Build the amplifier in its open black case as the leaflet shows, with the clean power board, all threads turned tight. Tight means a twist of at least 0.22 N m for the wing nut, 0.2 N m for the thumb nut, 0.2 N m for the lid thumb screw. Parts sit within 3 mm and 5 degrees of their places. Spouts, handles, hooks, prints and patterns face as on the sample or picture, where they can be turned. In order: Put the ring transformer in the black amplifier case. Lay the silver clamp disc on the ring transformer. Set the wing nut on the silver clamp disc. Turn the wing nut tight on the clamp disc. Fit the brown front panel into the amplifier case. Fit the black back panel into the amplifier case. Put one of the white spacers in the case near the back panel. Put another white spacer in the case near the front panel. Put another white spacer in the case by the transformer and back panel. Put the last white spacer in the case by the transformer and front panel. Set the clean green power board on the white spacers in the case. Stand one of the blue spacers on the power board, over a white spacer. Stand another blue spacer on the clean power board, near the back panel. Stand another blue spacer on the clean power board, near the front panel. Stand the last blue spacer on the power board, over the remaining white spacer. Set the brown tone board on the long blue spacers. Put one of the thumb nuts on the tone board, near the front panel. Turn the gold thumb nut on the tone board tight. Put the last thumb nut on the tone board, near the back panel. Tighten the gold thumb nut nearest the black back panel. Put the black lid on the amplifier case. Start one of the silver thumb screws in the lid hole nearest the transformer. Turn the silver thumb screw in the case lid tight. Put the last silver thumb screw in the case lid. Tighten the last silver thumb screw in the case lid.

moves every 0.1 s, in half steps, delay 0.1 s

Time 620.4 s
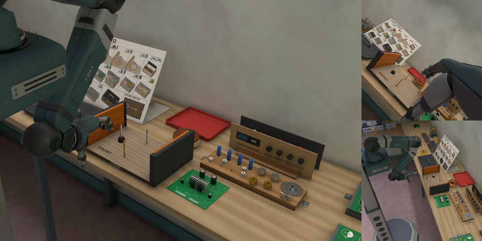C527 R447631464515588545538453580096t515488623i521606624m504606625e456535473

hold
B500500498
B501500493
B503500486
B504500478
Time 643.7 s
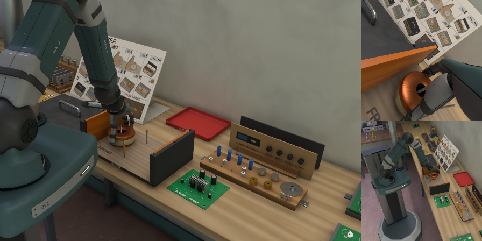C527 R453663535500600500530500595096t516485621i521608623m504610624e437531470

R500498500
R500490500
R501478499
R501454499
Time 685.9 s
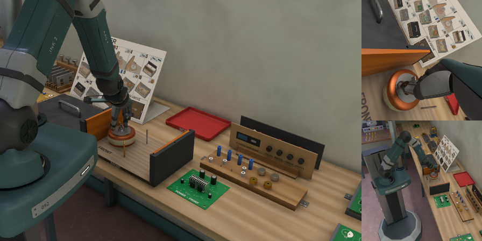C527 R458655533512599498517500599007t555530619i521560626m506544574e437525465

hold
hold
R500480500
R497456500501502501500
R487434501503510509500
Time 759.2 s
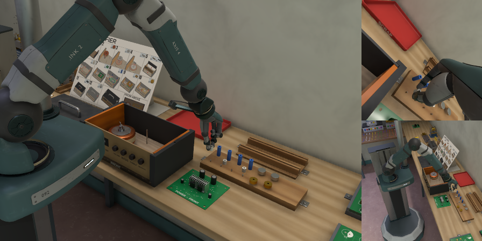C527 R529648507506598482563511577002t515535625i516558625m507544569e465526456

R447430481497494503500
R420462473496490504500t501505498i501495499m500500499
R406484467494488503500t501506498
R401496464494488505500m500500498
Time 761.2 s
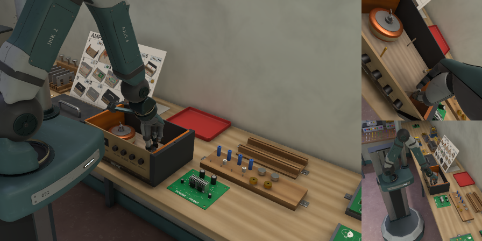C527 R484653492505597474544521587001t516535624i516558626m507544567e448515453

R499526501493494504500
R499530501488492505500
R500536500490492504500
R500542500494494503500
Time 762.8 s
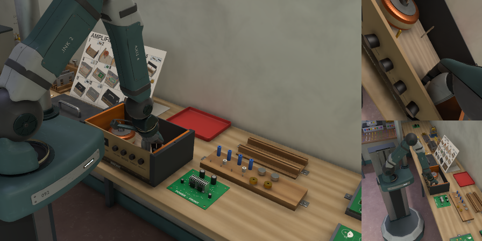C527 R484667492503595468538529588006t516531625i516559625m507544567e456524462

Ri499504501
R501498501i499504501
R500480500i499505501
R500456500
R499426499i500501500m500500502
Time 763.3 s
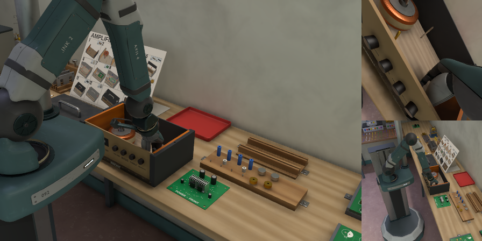C527 R484664492503595468538529588009t516530625i516564626m507544567e454521459

R499406499i500499500m500501503
R501396499m500501504
R504398499
R523430498503512500500
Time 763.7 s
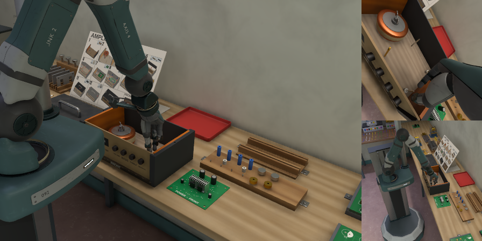C527 R484644492504595468538528588009t516530625i516564626m507545570e441510446

R545468499508526500500t499500500m499500502
R559490499511532500500
R561498498513534499500
R561500495513534499500m500500501
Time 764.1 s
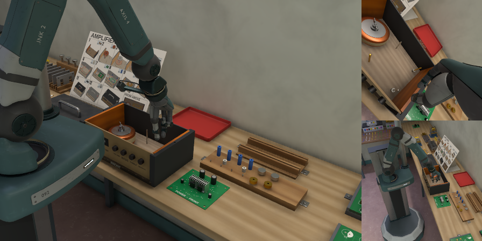C527 R493637492498597474553523581009t515530625i516563626m506545572e443509443

R564500495514534498500
R567500495514532498500m500499501
R565500494516532499500
R567502495517534498500m500499501
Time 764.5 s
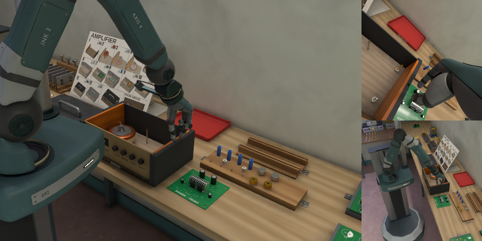C527 R506637492493599485572515568009t515530625i516563626m506544573e449512444

R567506495517532498500m500499501
R567514495517532498500
R567522495519532496500
R568526494519532496500
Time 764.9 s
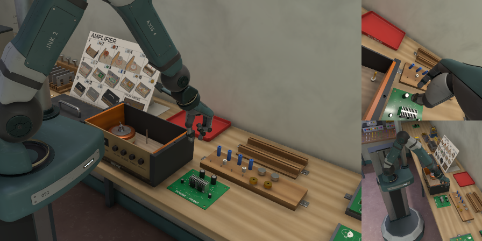C527 R520639492492600500587507549008t515530625i516563626m506543574e457516445

R570530495519530496500
R571532494520530498500
R571532494521530497500
R571530494521530497500
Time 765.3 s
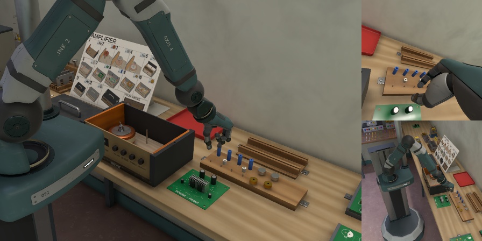C527 R535645492496599516596500529008t515530625i516563626m506543574e467524447

R571532494521530497500
R570532495521528497500
R567530495521526497500
R551522496516520496500
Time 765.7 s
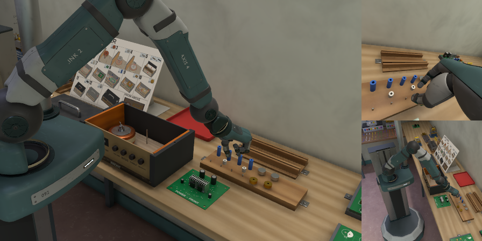C527 R551652492503595531600495507008t515530625i516563626m506543574e477533448

R533516494511512498500
R516508496
R506502497501502499500
hold
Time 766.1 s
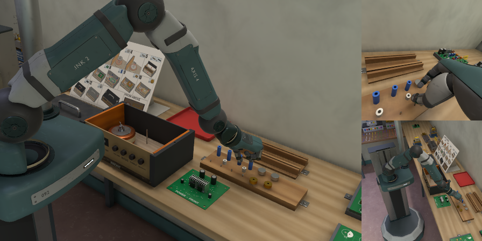C527 R557655491506593537600493499008t515530625i516563626m506543574e480537448

hold
R498510507500498500500
R498524515500496500500
R498538518
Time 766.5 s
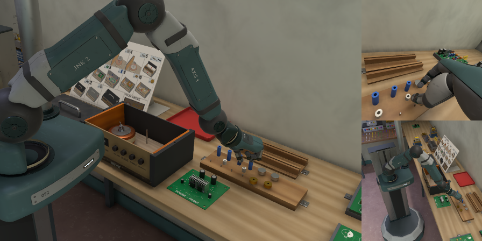C527 R557656492507592537600493500008t515530625i516563626m506543574e481538450

R498546515500496500500
R498540510
R500526503
R500512500
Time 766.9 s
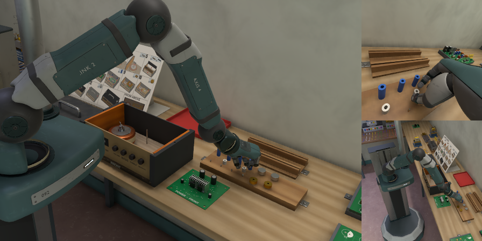C527 R557665495506593537600493502008t515530625i516563626m506543574e484544452

hold
hold
hold
Rt500506500i500493500
hold
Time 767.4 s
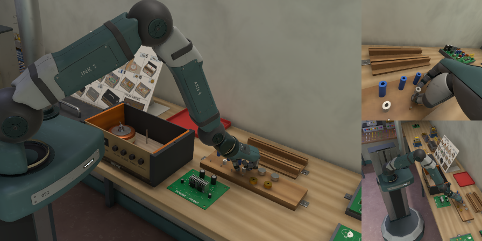C527 R557666495506593537600493502007t515531625i516562626m506543574e484545452

Rt500506499i500492499
Rt500502499i501494499
Rt501505498i501493498m500500499
Rt501507498i501493498m500500497
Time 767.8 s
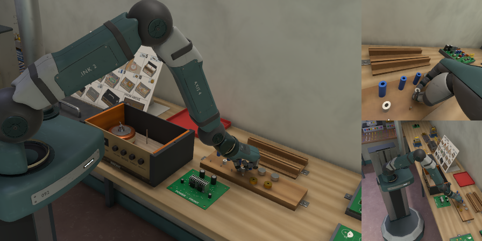C527 R557666495506593537600493502002t515533625i516557626m506543574e484545452

R500490500t501508498
R500472500t501507498m500500497
R490450504m500500497
R473430509501496499500
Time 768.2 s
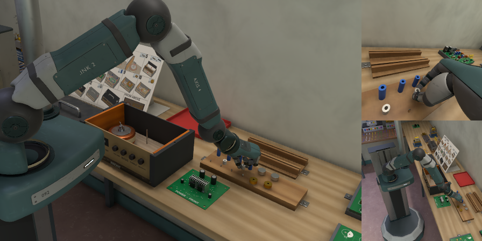C527 R556660495506592538600493502001t515534624i516557626m506543570e482541451

R450426519500492497500m500500497
R425434531500486497500
R412444538500484497500
R407446541500482497500m500501498
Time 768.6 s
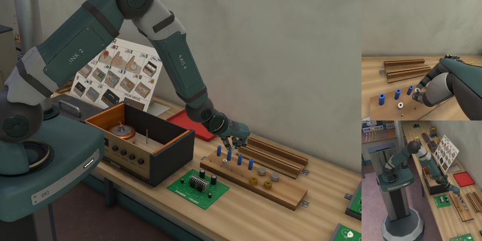C527 R542646501505592538599490510001t515534624i516557626m506543568e470527451

R404454543500482497500
R401464546500480497500
R396478547500478497500
R394492550501478499500
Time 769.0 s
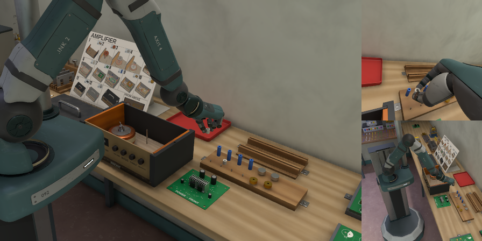C527 R522638510502592539596488525002t515534624i516557626m506545566e458519451

R392500549503476497500
R392502549503476497500
R392500549503474497500
R392500549501474499500
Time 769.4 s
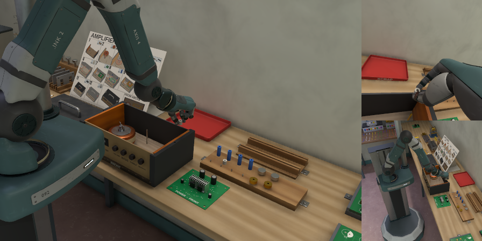C527 R499638520498592540590485541002t515534624i516557626m506545566e450517455

R392502549501474499500
R395504549503474497500
R415514538503478497500
R445526524501486499500
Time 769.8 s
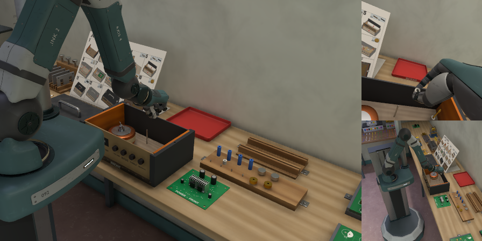C527 R479639529493591540581482556002t515534624i516557626m506545566e443516460

R474526513
hold
hold
R497500500
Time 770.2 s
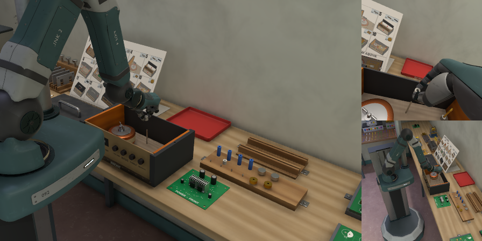C527 R476642530491591540579482558002t515534624i516557626m506545566e444519463

hold
R500508500
R500522500499500501500
R501536501
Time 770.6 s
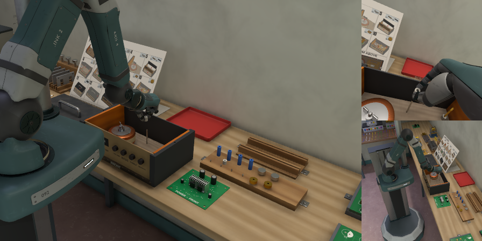C527 R476645530491591540579482558002t515534624i516557626m506545566e444520465

R501542501
R501538501
R501530501
R500528500501500499500
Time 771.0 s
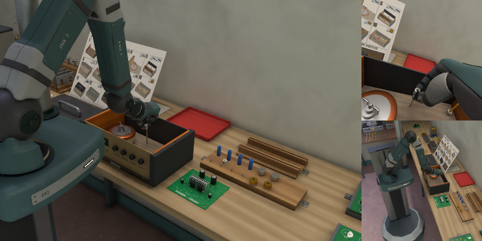C527 R476653531491591540580483558002t515534624i516557626m506545566e448526471

R501534499504498496500
R501542499504498493500
R499548499503498494500
R499544499
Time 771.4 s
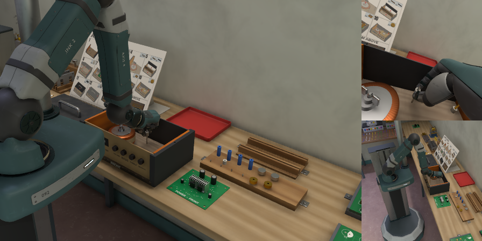C527 R476661531494591542578478559001t515535624i516558626m506545566e452534477

R499538499
R499524499
R499510499
R499502499
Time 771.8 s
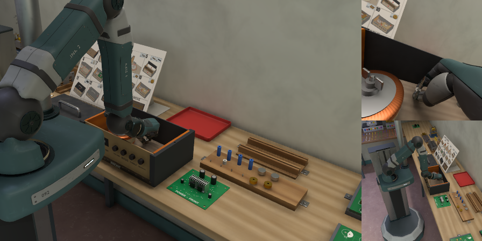C527 R476666531494590542578478559001t515536624i516558626m506545566e454539480

hold
Rt501504499i501491497
Rt501502500i501496499
Rt500501500i500501500
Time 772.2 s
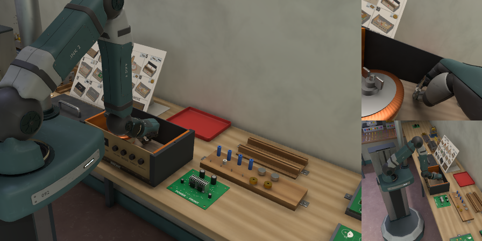C527 R476667531494590542578478559001t515535624i516558626m506545566e454539480

Rt500498500i500502500
Rt500496500i499504500
Rt500495500i499504500
Rt500497500
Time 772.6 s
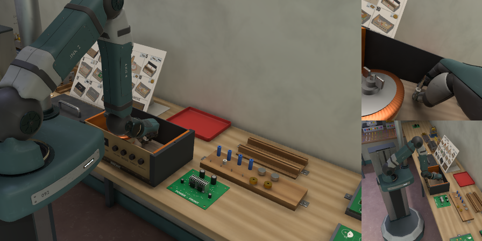C527 R476667531494591542578478559006t515532624i515562626m506545566e454539480

Rt500499500i500503499m500500502
Rm500499503
Ri500501499m500498504
Ri500499500m500499504
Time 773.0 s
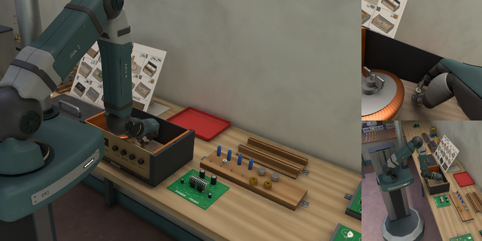C527 R476667531494591542578478559008t515531624i515564625m506544569e454539480

R500488500i500499500m500499503
R500470500t500499500m500500502
R500444500m500500502
R500418500
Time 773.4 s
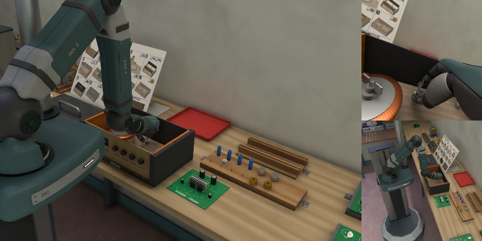C527 R476660531494590542578478559008t515531624i515564626m506543572e452533477

R499402499m500501502
R500396500
R519414494499504501500
R550446481494510503500
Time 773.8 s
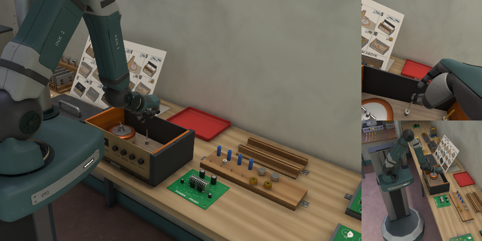C527 R478640530494591542579478558009t515530624i515564626m506544574e444518462

R576476470490516504500
R592492464486518505500
R598498461487520507500
R601500458487520507500
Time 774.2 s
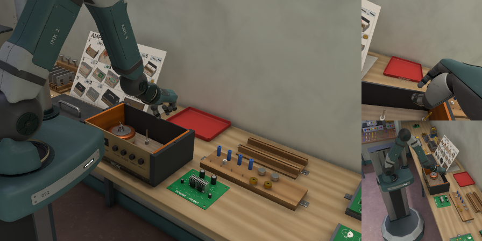C527 R495637523495594535586486548009t515530624i515564626m506544574e447516455

R601500458487518507500
R603498458487518507500
R602500457488518508500
R601504455488516508500
